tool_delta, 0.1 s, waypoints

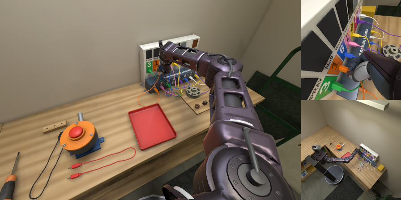R 46 415 651, -61 71 34, 79 49 38, 0, tips 12 36 103, 13 50 106, 5 37 54, -8 35 47, -18 34 43. Base. Head -37 46. Camera 547, 0 72 70, 100 1 0

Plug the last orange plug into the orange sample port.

R502498503502501499501t503513494i504480492m500500499r500500500l500500500 B500500501
